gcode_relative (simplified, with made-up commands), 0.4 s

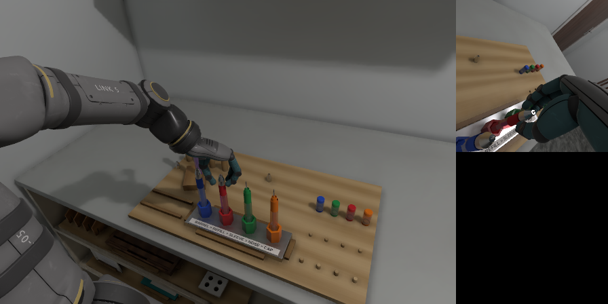R 398 36 955, -1 1 -100, 44 -90 -1, 18, tips 13 24 104, 20 55 106, 6 55 105. Base. Camera 23 -215 1354, 69 42 -59, 46 -89 -9

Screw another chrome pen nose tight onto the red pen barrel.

G91 G1 X0.3 Y0.3 Z1.1 A0.0 B-0.4 C40.9 S18.3
